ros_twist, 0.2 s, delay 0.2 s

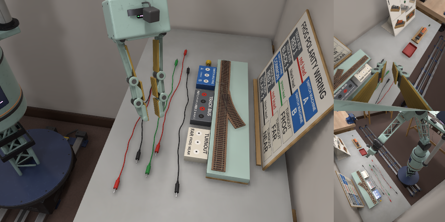R 802 240 1121, 42 -22 -88, -37 -93 5, 24. Base. Camera 1155 -53 1595, -49 48 -73, 70 72 0

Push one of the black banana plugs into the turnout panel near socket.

twist: {linear: {x: 0.088, y: 0.021, z: -0.202}, angular: {x: -0.23, y: -0.31, z: -0.55}}
gripper: {position: 0.024}
cmd_vel: {linear: {x: 0.000, y: 0.000}, angular: {z: 0.00}}
